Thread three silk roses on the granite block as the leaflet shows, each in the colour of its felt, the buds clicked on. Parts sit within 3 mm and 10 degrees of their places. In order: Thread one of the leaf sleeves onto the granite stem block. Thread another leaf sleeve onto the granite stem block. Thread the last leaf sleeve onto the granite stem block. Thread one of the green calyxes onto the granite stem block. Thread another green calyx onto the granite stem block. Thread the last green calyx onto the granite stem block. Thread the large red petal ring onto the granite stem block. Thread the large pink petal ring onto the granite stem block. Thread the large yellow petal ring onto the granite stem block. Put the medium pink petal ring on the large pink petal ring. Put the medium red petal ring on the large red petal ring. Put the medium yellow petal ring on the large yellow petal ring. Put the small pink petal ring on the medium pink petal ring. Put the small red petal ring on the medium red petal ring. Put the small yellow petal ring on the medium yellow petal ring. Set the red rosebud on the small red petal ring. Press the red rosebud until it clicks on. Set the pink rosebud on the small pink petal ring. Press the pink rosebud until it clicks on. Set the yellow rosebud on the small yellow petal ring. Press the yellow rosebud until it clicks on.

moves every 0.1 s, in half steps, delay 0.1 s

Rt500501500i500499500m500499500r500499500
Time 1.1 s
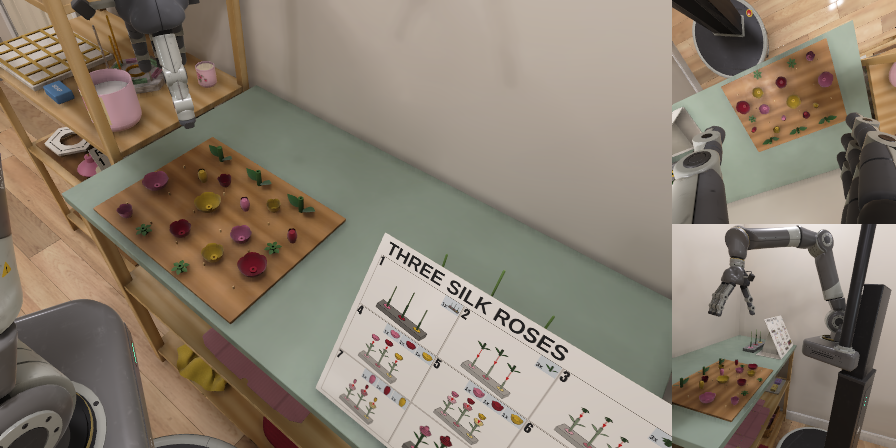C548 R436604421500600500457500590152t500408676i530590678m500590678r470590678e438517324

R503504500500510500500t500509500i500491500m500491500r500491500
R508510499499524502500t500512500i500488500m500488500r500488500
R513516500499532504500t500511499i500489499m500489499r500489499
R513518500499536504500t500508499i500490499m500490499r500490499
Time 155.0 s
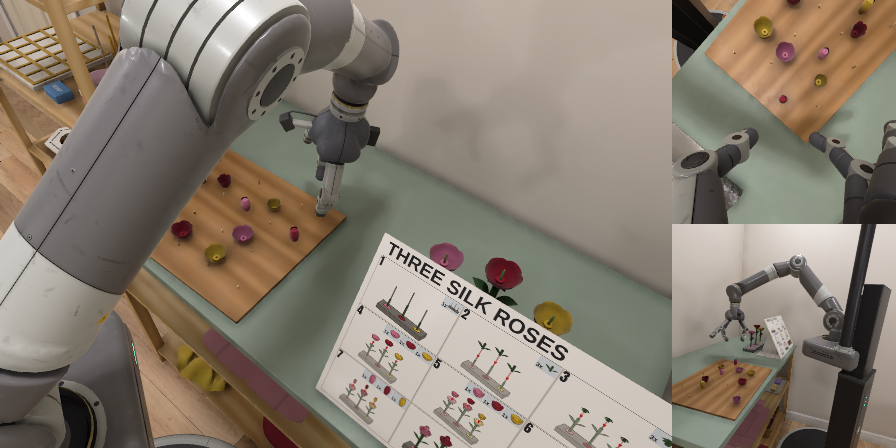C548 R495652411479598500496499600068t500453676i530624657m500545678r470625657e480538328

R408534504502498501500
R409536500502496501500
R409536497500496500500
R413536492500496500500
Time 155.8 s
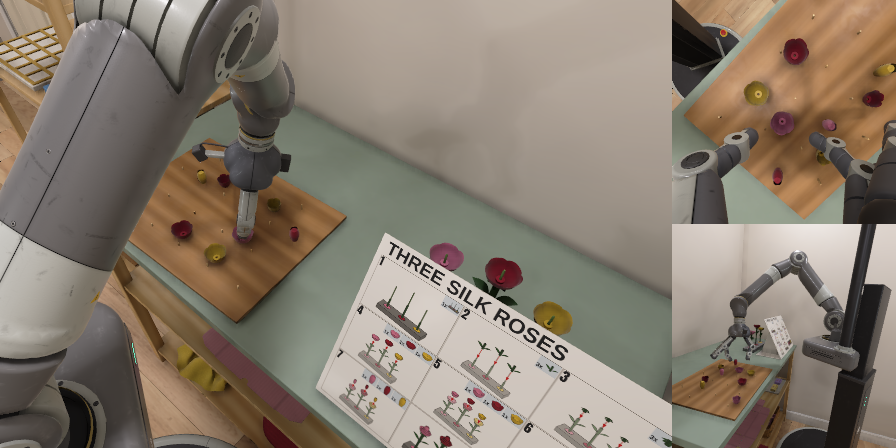C548 R459667409480598500492499600068t500453676i530624657m500545678r470625657e472535334

hold
hold
hold
R502518501t500504500m500496500
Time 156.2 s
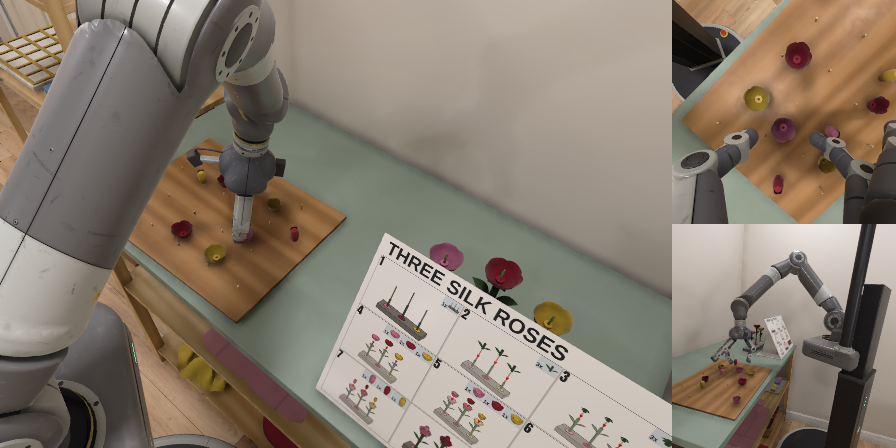C548 R458669409479598500492499600068t500453676i530624657m500545678r470625657e472536335

R500538500t500505500m500495500
R500542500t500505500m500495500
R500534500t500505500m500495500
R500524500t500505500m500495500
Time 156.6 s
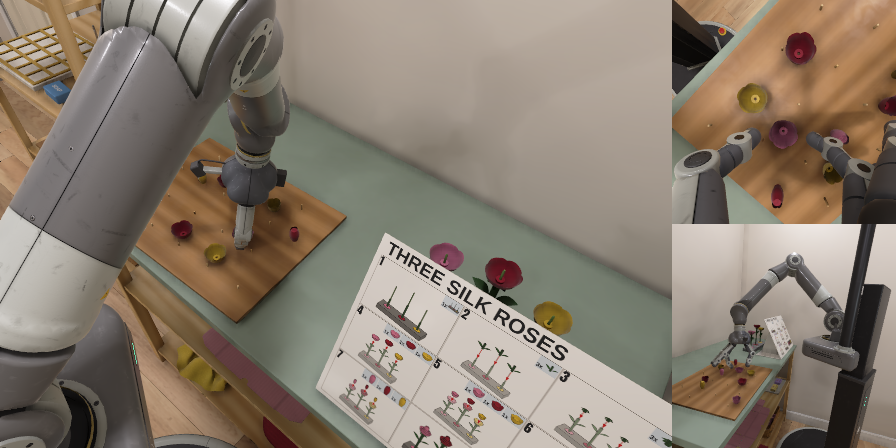C548 R458676409479598499492499600060t500457676i530624657m500540678r470625657e474539338

R500516500t500505500m500495500
R500508500t500505500m500495500
Rt500505500m500495500
Rt500506500m500495500
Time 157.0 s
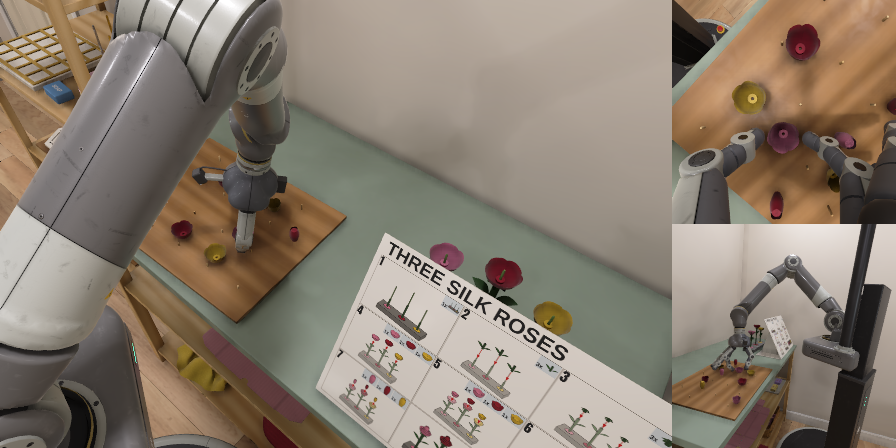C548 R458679409479598500492499600049t500462676i530624657m500535678r470625657e475541340

Rt500506500m500495500
Rt500506500m500495500
Rt500501500m500498500
Rt500504499i500498502m500493498r500498501
Rt500507498i500493506m500488497r500495505
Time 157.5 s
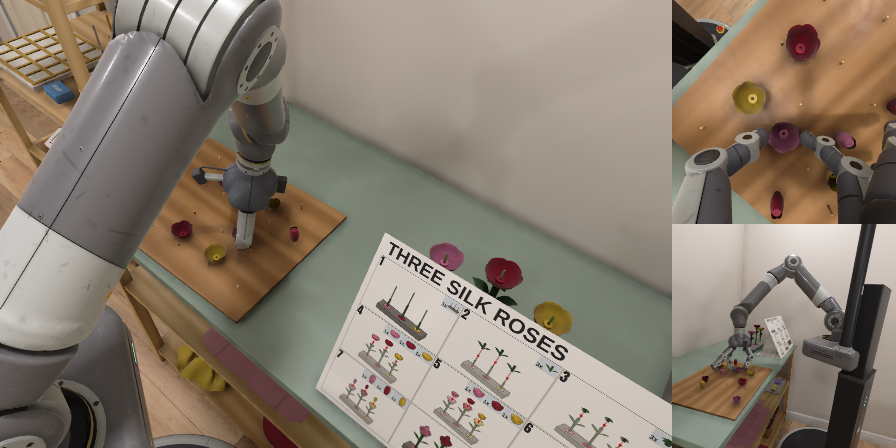C548 R458679409479598500492499600041t500467676i530624657m500531679r470625657e475541340

Rt500509497m500486496r500493506
Ri500492506r500492506
R500498500t500510497i500492506m500486496r500492506
R500486500i500492506r500492506
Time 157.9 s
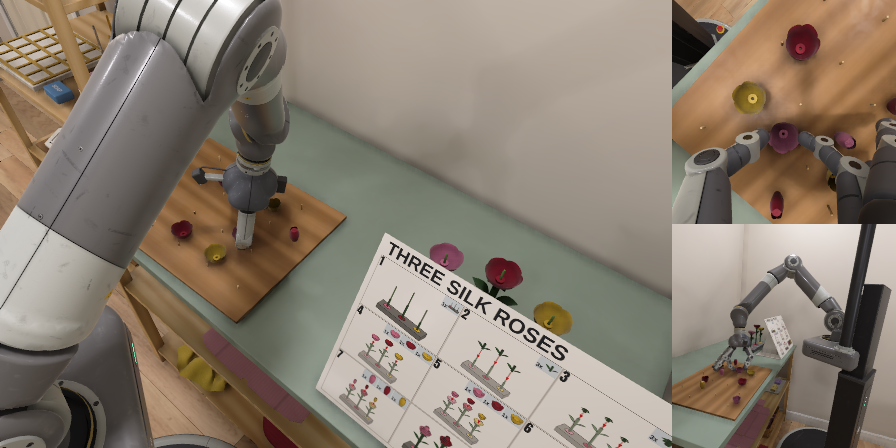C548 R458679409479598500492499600037t500468676i530618663m500529678r470618663e475541340

R504472501i500492505r500492505
R524454502500502500500i500492505r500492505
R550442503500504500500i500492505r500492505
R572442501i500492505r500492505
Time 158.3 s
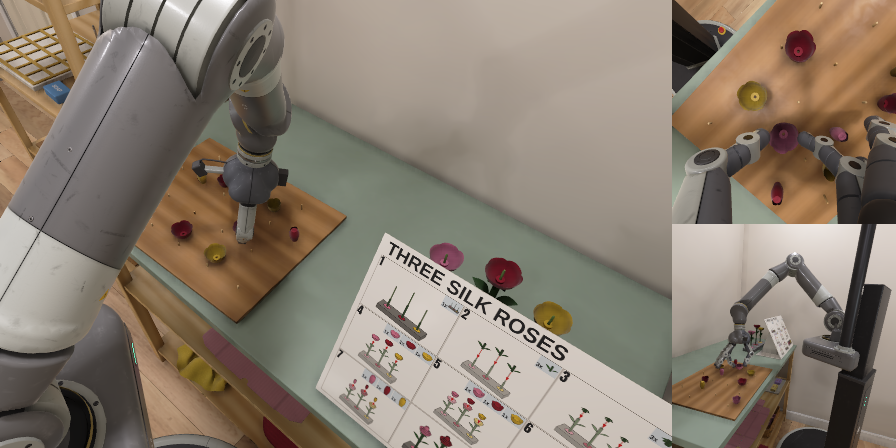C548 R460673409480598500492498600036t500469675i530608670m500529678r470608670e474538337

R582450498500504500500i500492504r500492505
R588456495500504500500
R591458490499504502500
R591460485499504502500t500508498i500496501r500499500
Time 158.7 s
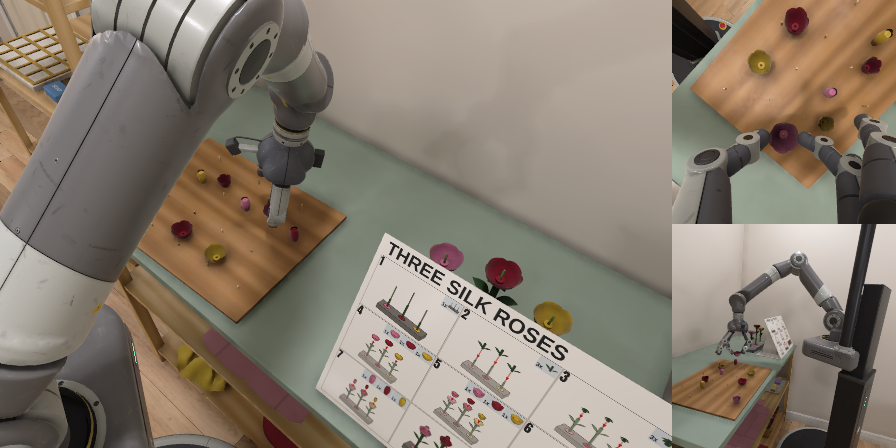C548 R478661409480598501495498600036t500469675i530598675m500529678r470599675e476536330

R591464482500506500500
R589464478
R588466472500504500500r500498501
R589468468500506500500
